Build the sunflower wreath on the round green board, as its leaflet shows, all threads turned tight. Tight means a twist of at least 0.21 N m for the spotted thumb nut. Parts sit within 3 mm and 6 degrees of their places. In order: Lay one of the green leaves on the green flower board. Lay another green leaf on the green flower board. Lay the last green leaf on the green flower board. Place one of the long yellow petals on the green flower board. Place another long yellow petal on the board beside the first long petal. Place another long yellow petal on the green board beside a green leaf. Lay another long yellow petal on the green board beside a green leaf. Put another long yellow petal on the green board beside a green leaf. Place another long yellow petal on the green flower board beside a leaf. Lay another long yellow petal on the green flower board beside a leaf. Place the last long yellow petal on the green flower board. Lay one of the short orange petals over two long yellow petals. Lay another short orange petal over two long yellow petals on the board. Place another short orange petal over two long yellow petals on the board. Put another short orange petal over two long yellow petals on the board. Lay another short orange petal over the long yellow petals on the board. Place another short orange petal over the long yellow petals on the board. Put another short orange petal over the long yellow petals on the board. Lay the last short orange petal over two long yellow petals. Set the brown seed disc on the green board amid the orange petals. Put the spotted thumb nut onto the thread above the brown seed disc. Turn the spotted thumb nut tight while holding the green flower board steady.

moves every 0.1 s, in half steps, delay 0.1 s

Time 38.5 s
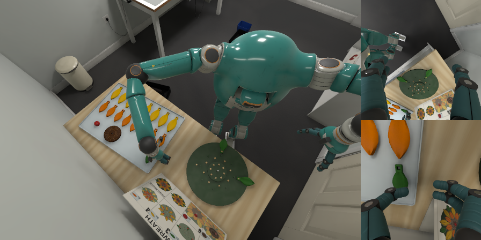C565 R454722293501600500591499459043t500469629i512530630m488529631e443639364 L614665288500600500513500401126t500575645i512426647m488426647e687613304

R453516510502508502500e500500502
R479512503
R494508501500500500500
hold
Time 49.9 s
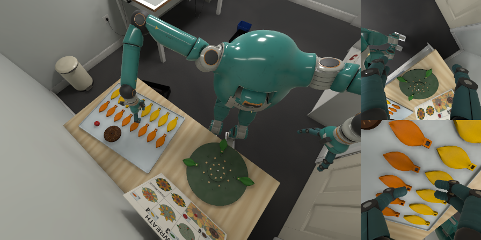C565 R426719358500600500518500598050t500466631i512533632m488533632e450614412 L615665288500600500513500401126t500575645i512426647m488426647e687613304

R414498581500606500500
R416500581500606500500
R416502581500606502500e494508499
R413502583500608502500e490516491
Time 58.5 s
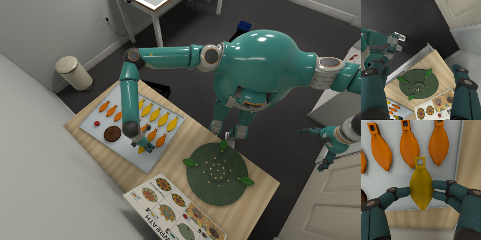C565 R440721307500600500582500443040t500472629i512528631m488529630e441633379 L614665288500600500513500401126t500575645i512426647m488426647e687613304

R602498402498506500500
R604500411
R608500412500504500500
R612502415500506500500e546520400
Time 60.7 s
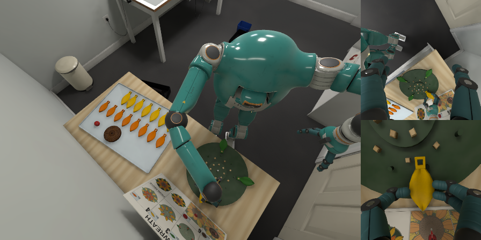C565 R519728250500600500576500435040t500472629i512528631m488529630e485654315 L615665288500600500513500401126t500575645i512426647m488426647e687613304

R479500522497500503500
R486502515498500502500
R494506507
R496510501
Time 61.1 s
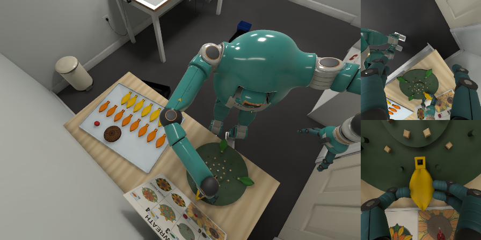C565 R515729254498600497576500435040t500472629i512528631m488529630e479653318 L614665288500600500513500401126t500575645i512426647m488426647e687613304

R500510500
R502508500
R502506502
R498504502
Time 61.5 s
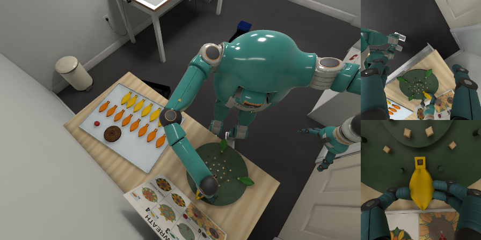C565 R515730254498600497576500435040t500472629i512528631m488529630e479654319 L615665288500600500513500401126t500575645i512426647m488426647e687613304

R498504502t500502500i500497498m500497499
R498506500
hold
hold
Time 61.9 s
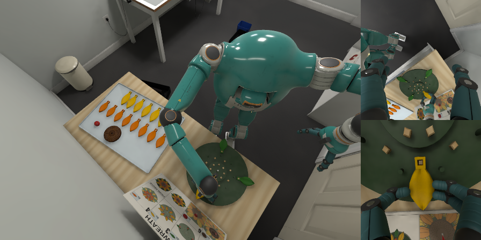C565 R515731254498600497576500435040t500472630i512528630m488529630e479655319 L615665288500600500513500401126t500575645i512426647m488426647e687613304

R500500500
hold
Ri500498500m500498500
Rt500501500i500499500m500499500
R500498500t500499500i500501500m500501500
Rt500497500i500502500m500502500
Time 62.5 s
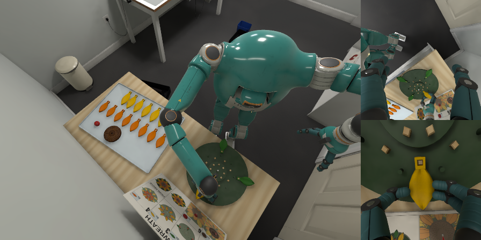C565 R515732254498600497576500435040t500472630i512528630m488529630e479655319 L615665288500600500513500401126t500575645i512426647m488426647e687613304

Rt500496500i500504501m500504502
Rt500496501m500503501
Rt500497501i500503501
hold
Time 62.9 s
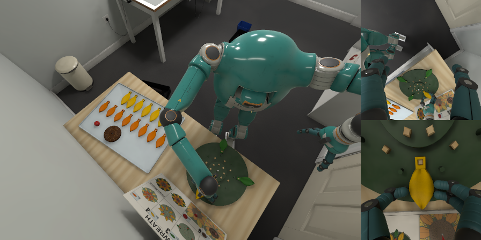C565 R515731254498600497576500435048t500467631i512532631m488532632e479655319 L615665288500600500513500401126t500575645i512426647m488426647e687613304

Ri500501501
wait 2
R500488500502500498500
R498472502505500495500
R490458510
R478452524
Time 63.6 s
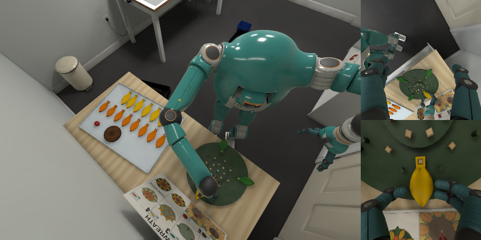C565 R515729254499600499576500435049t500466631i512533632m488533631e479654319 L615665288500600500513500401126t500575645i512426647m488426647e687613304

R455456551
R433468577502498500500e418462563
R416484598502496500500
R412494605
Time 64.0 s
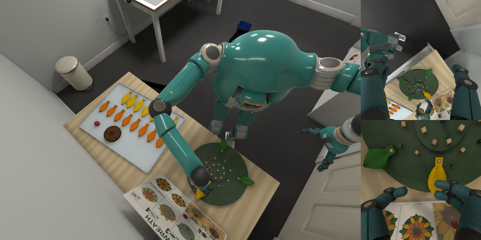C565 R505720265500600499576500435049t500466631i512533632m488533631e466647327 L615665288500600500513500401126t500575645i512426647m488426647e687613304

R408498608500496498500
R408500606502494498500
R408500608502494500500
R409500609502496500500
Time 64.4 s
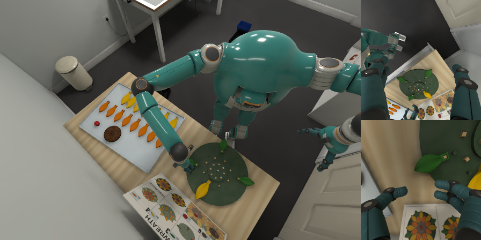C565 R488719284500600499578499437049t500466631i512533632m488533631e449641350 L614665288500600500513500401126t500575645i512426647m488426647e687613304

R408500608502496500500
R406500608500496500500
R406498608500496500500
R408498608502496500500
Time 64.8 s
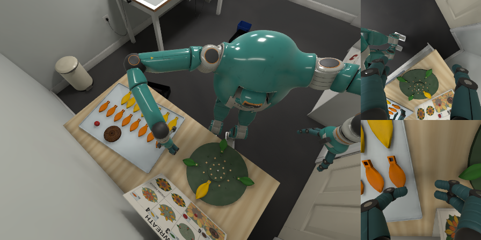C565 R466719310500600499580500440049t500466631i512533632m488533631e441633376 L614665288500600500513500401126t500575645i512426647m488426647e687613304

R407500610502496500500
R408500608500496500500
R406498608500496500500
R406498608502494500500e527460570
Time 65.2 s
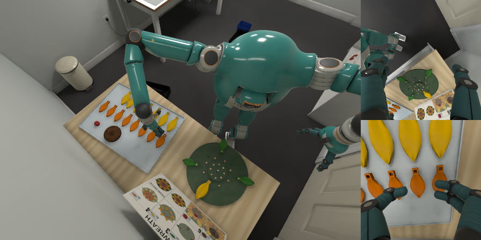C565 R446719333500600500582500443049t500466631i512533632m488533631e444622398 L615665288500600500513500401126t500575645i512426647m488426647e687613304

R408500606e525470559
R408500608500496500500e525474551
R408500608500494500500e522480538
R408500608e516488528
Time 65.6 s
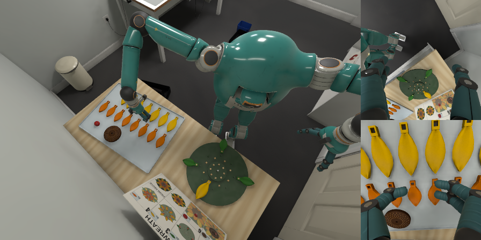C565 R426719356500600500584500445049t500466631i512533632m488533631e449614411 L615665288500600500513500401126t500575645i512426647m488426647e687613304

R408506608502494502500e508498518
R408514604e498508508
R419520594500496500500e490518498
R430522582500496500500
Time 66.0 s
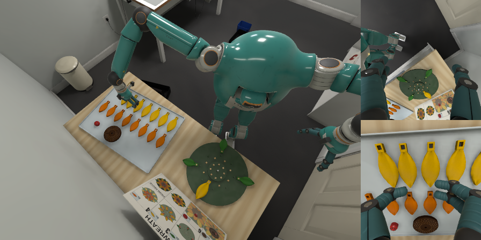C565 R409720377500600500585500448049t500466631i512533632m488533631e451614415 L615665288500600500513500401126t500575645i512426647m488426647e687613304

R449520560
R467516538
R483514519
R495510505
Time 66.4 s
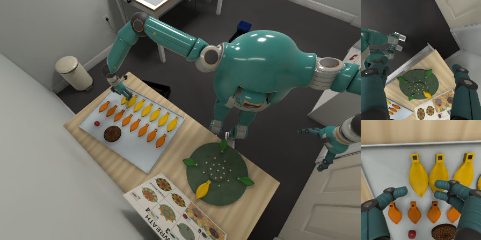C565 R395725393501600500586499449049t500466631i512533632m488533631e449618413 L614665288500600500513500401126t500575645i512426647m488426647e687613304

R500506500
R500502500
hold
hold
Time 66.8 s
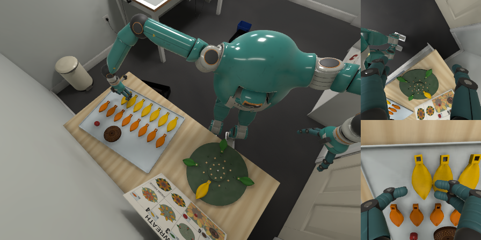C565 R394726393500600500586500449049t500466631i512533632m488533631e448619412 L615665288500600500513500401126t500575645i512426647m488426647e687613304

hold
R505512522500492500500
R510522539500486500500
R507524530500488500500
R502522511
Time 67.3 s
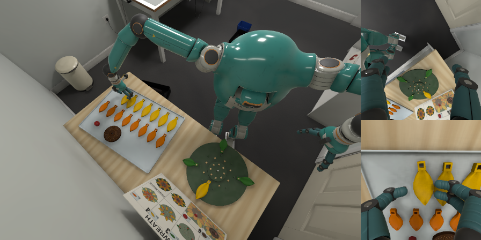C565 R395729398500600500589500454049t500466631i512533632m488533631e448619412 L614665288500600500513500401126t500575645i512426647m488426647e687613304

R492516498
R485508494
R476502490
R472500489
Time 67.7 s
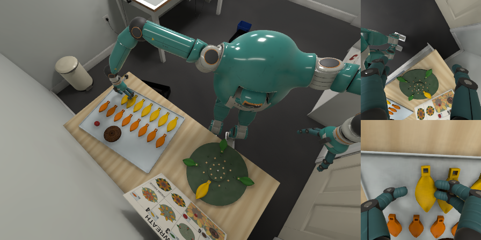C565 R394732398500600500590500456049t500466631i512533632m488533631e446621410 L614665288500600500513500401126t500575645i512426647m488426647e687613304

R474500490
R483500492
R497498493500504502500e499496494
R510498494500510502500e502490500
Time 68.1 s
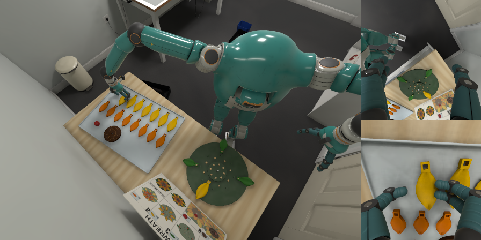C565 R389732396500600500590500456049t500466631i512533632m488533631e444624405 L614665288500600500513500401126t500575645i512426647m488426647e687613304

R509498498
hold
hold
R500500500
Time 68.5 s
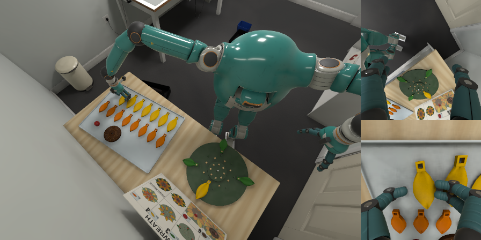C565 R390732396500600500588500452049t500466631i512533632m488533631e445623405 L615665288500600500513500401126t500575645i512426647m488426647e687613304

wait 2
R502498492500492500500
R503496486500484500500
R503500486500486500500
R502506490500490500500
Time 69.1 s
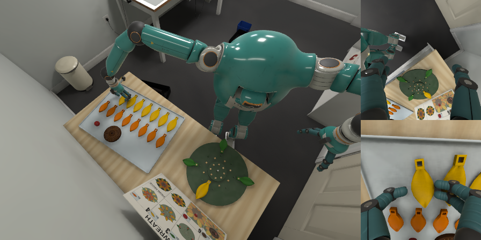C565 R390731394500600500590500457049t500466631i512533632m488533631e445622406 L615665288500600500513500401126t500575645i512426647m488426647e687613304

R499516494500494500500
R498520498
R500514500
Rm500501501
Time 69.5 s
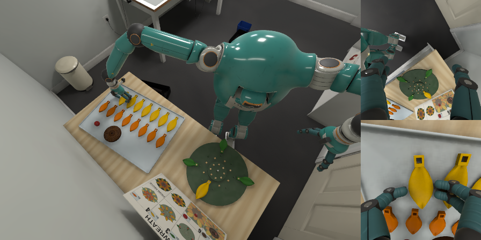C565 R390734393500600500592500462049t500466631i512533632m488532631e444624404 L615665288500600500513500401126t500575645i512426647m488426647e687613304

R502506502
hold
Rm500502502
Rt500503499i500497499m500497501
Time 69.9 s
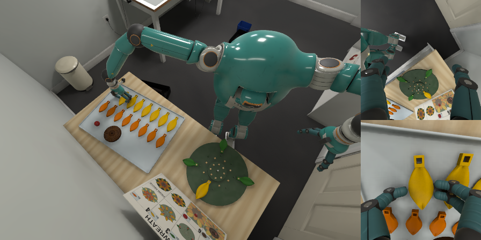C565 R390734393500600499592500461049t500466631i512533632m488532631e444624404 L615665288500600500513500401126t500575645i512426647m488426647e687613304

Rt500505499i500495499m500495500
R500506500502500500500t500504499
Rt500503500i500495500m500495500
Ri500495500m500499500
Rt500503499i500499499
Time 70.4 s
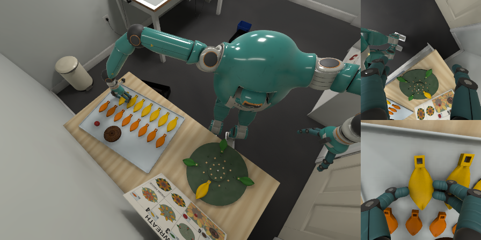C565 R390734393500600500592500461042t500470630i512528631m488529631e444624404 L615665288500600500513500401126t500575645i512426647m488426647e687613304

Rt500505498i500498499m500498499
Rm500497499
hold
Ri500497499
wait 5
R502490500
R502476498
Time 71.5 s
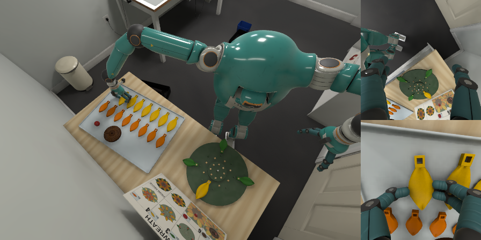C565 R390734393500600500592500461041t500471629i512528631m488529630e444624404 L615665288500600500513500401126t500575645i512426647m488426647e687613304

R509458488
R520448468
R537452437500498500500
R554464410500494498500
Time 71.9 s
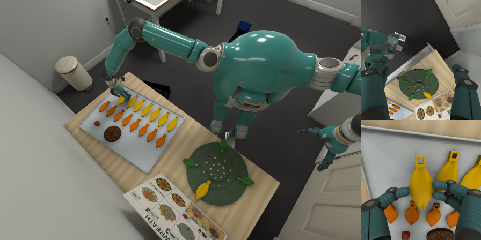C565 R392726390500600500592500462040t500471629i512528630m488528630e447619408 L614665288500600500513500401126t500575645i512426647m488426647e687613304

R566480390500492498500
R575492378500490500500e496502491
R578500376500490500500e490514481
R580502375498490498500e484522470
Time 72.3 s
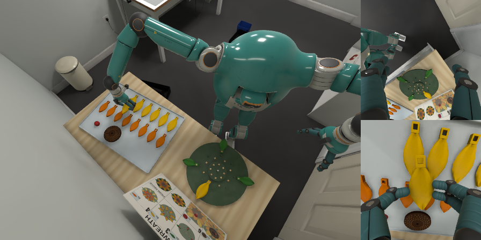C565 R406721368500600500594500467040t500471629i512528630m488528630e448616409 L615665288500600500513500401126t500575645i512426647m488426647e687613304

R582504377500490498500
R581500379500490500500
R587502380498490500500
R590502383498490500500
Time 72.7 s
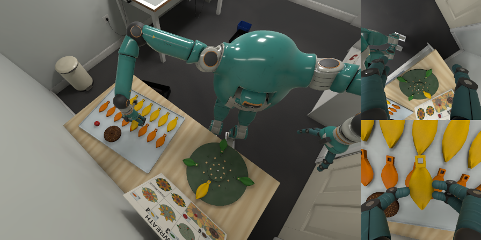C565 R423721341500600501597500475040t500471629i512528630m488528630e444621400 L614665288500600500513500401126t500575645i512426647m488426647e687614304

R592500386500490498500
R596500387500490498500
R597502391500490500500e497540407
R600502394498490500500e507534399
